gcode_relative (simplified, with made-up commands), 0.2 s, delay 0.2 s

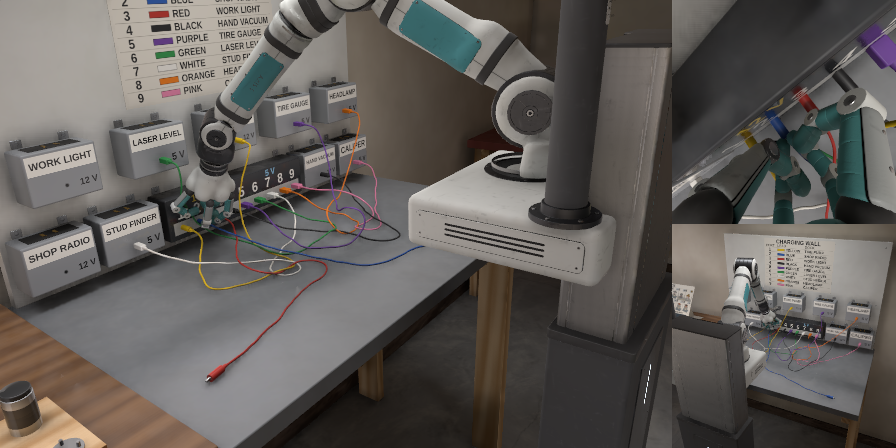R 749 155 78, 44 -7 -89, -89 5 -45, 17, tips 0 28 100, 25 -8 108, 9 6 142, -8 8 144, -25 -8 109. Base. Camera -277 904 526, 60 -71 -36, -78 -63 -5

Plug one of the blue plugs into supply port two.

G91 G1 X0.6 Y0.1 Z-0.5 A0.0 B0.0 C0.0 S26.5
M100 (middle) 1.6 2.3 0.1
M100 (ring) -1.9 1.5 -0.1
